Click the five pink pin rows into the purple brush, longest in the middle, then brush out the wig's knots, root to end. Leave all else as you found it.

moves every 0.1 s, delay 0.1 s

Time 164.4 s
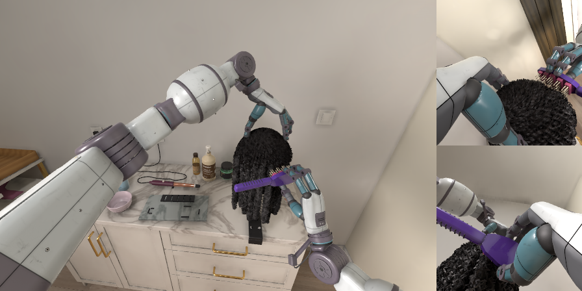C528 R556598370468482593507402483053t522520653i531593655m506593654e631635229 L545573404499600500400499509119t522514651i530373654m505369654e438556344 E506529

R498514505508500502500
R498515507508500502500 Lt502495501
R497518510508500503500
R496521513506500503500 Lt501495501
R495524515504501501500e483508518
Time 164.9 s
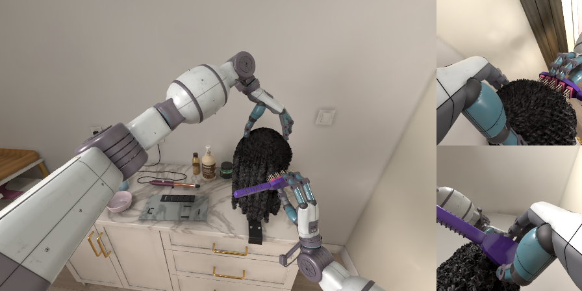C528 R556604371468466588512406468053t522520653i531593655m506593654e624639236 L544573404499600500400499509119t522514650i530373654m505369654e438556344 E506529

R495527515t505548485i498468491e486506515
R495531515498501499500e488505510
R496533514493500498500
R497530511488500497500
R498534507485500495500
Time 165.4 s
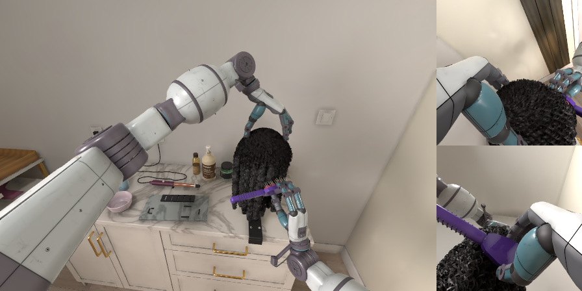C528 R554616376469463587513407465053t522520653i529593655m506593654e618643242 L545573404499600500400499509119t522514650i530373654m505369654e438556344 E506529

R499542503484501494500
R500550502484501495500
R500553501484500495500e505500488
R500555500485500495500e506499490
R501555499485500495500 Lt501495501
